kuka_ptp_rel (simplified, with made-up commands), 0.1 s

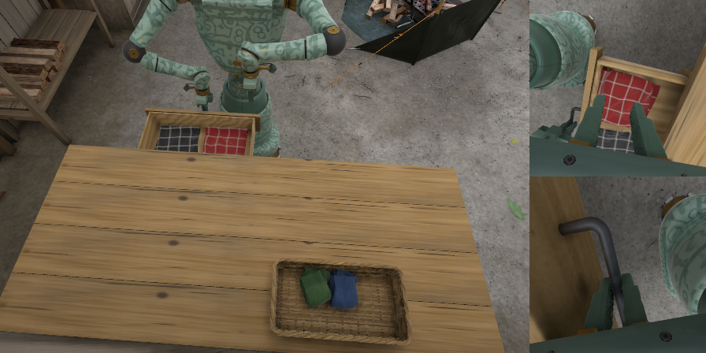R joints 54 42 -117 119 37 -81 38, 250 -160 688, 24 0 -97, -97 -1 -24, 12. L joints 102 26 -101 116 121 -97 29, 371 94 964, -3 0 -100, 100 0 -3, 31. Torso joints 323. Base. Camera 1256 191 1900, -48 -2 -88, -6 100 1

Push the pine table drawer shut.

R: PTP_REL {A1 0.42, A2 0.24, A3 0.07, A4 -0.47, A5 -0.70, A6 1.36, A7 -1.01}
R: GRIP(0.0)
L: PTP_REL {A1 0.00, A2 -0.04, A3 0.00, A4 -0.05, A5 0.01, A6 -0.01, A7 -0.01}
